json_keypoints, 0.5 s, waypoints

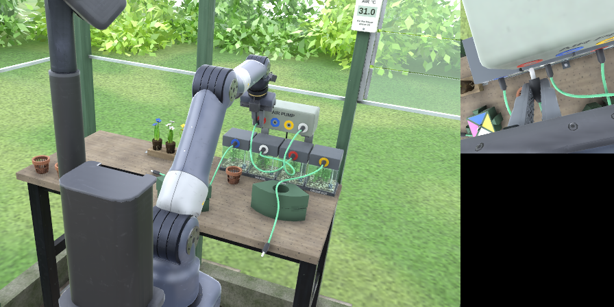R 703 -9 239, 37 0 -93, -2 -100 0, 12. Base. Camera -680 -376 746, 87 29 -41, 35 -94 7
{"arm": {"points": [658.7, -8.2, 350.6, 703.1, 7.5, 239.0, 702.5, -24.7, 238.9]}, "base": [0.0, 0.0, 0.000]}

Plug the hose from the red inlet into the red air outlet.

{"arm": {"points": [670.1, -8.9, 350.7, 714.3, 0.8, 239.2, 714.0, -19.4, 239.1]}, "base": [0.1, 0.0, 0.000]}
